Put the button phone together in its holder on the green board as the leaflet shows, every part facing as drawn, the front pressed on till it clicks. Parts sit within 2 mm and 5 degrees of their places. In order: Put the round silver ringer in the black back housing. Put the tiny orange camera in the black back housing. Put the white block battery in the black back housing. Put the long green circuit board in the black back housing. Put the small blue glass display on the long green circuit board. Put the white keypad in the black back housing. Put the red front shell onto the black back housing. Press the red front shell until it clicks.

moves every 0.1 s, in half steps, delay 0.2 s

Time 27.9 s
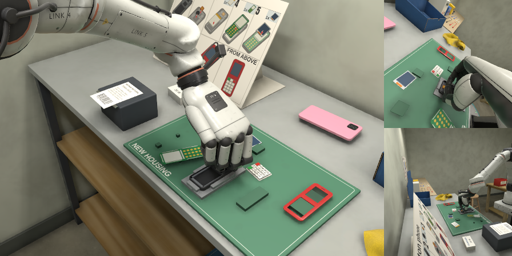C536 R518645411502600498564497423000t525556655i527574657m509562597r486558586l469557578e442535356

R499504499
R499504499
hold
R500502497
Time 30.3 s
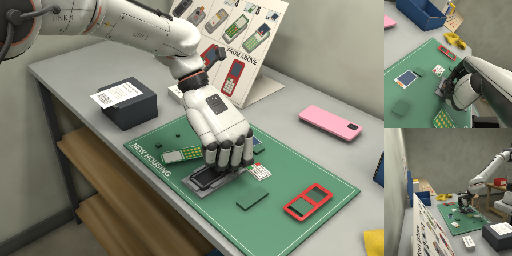C536 R518646412502600498564497423000t524557654i527573656m509563593r486560583l469558575e443536357

R500496497
R500490497m500500499r499500499
R499484499
R499480499
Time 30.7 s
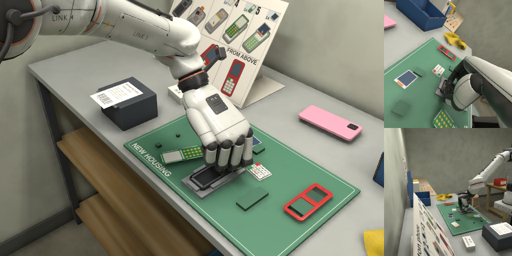C536 R519646411501600498564497423000t524556654i527573657m509564592r486560582l469559574e442536357

R499482499
Rt500502499i500499499m500500502r500500501l501499501
Rt500501499m500499503r501500502l501499502
Rm500499504r501499503
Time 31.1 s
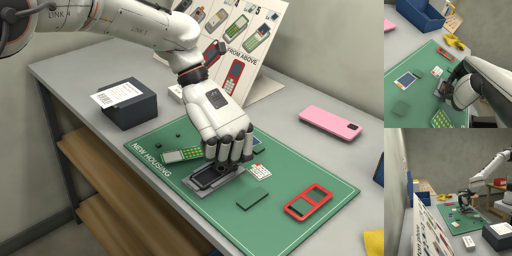C536 R518643412502600498564497423000t524556654i527573657m509563591r485560581l469559574e442535356

Rr500499503l501499502
R500496500500498500500i500499499m500500502
R500494503500488500500t500496500i499505500m500500503r500499503l500499502
R500490508500476500500t500487500i498515500m499500507r500501505l500499502
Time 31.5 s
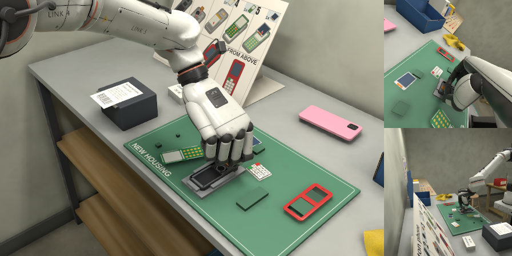C536 R518643412502600498564497423000t524556654i527574657m509562595r486559585l470557577e442535356

R499488516501468499500t500482503i498519500m499500507r500500505l500499502
R499488524500462497500t500485502i498517500m500500507r499501505l500500502
R499490533499458499500t500493501i499509500m500500503r499500503l501500502
R499492538500456500500t500498499m500500503r500499502l501500502
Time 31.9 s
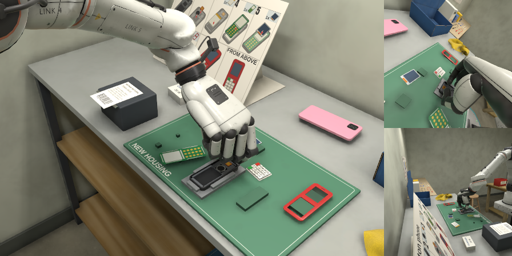C536 R518641415502600498578497437013t524542656i525590657m509562602r486559590l469556579e439532353

R499492544501452499500l501500502
R499492547501450499500m500500501r500499501l500500503
R499494552503448500500i500499500r500499501
R499498555503446500500t500501500l500500502
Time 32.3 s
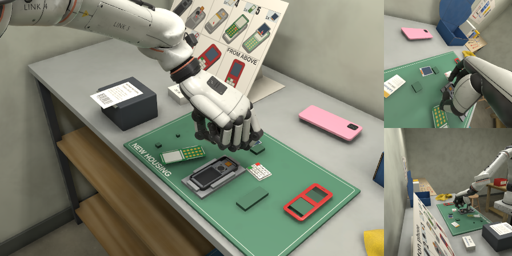C536 R518640424503600498595496468020t524537655i524596657m509562606r486558593l470556582e436530350

R500498557503444500500
R500498557504444499500
R502498555504446499500
R500500554503446500500
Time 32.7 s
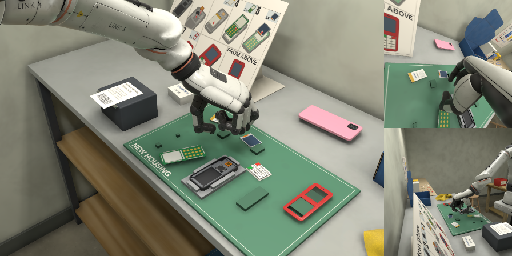C536 R518640436503600498600497508019t524538655i524595657m509562606r486557594l469556584e437530349

R500502554503446500500
R500506551503448500500
R502506544504454501500
R502506538506456500500
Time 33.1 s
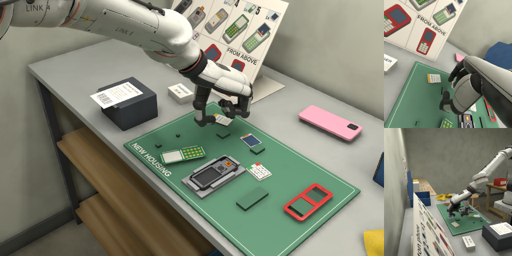C536 R518641449503600499588498547019t524538655i524595657m509562606r486557594l469556584e440532351

R503508531506460500500
R503512525504464501500
R501514518504468501500
R501516513503470500500
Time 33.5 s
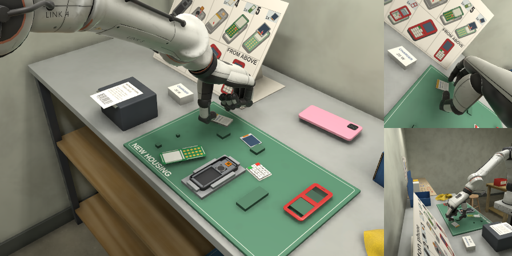C536 R518643457503600500569498573019t524538655i524595657m509562606r486557594l469556584e444535353

R501508504503482500500
hold
hold
hold
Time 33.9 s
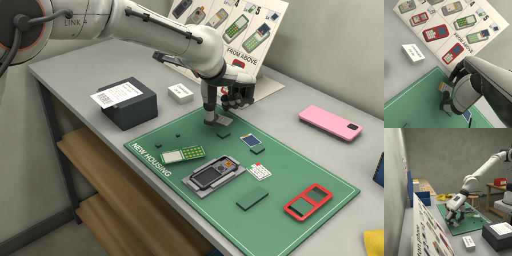C536 R519646460503600501555497584019t524538655i524595657m509562606r486557594l469556584e447536354

R501506499501500501500
R501512499
R500514500
R499510499
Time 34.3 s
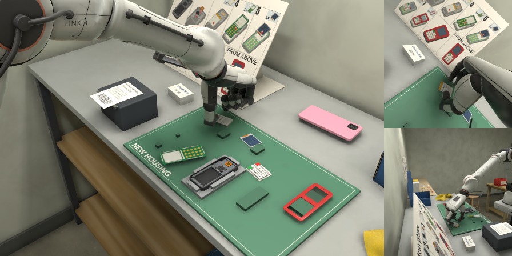C536 R519647460502600502555497584019t524538655i524595657m509562606r486557594l469556584e447537354

R497508497
R500504497
hold
hold
